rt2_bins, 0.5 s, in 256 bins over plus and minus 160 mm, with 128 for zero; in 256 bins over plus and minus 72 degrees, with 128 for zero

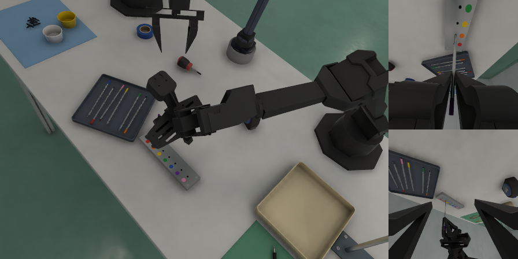R 307 -72 170, 41 40 -82, -70 71 -1, 66. L 493 45 123, -5 -62 -78, 100 -5 -2, 3. Camera 785 295 713, -48 -25 -84, -63 77 14

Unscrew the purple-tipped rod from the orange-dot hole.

0 128 128 128 128 128 128 0 129 129 128 128 128 211 255
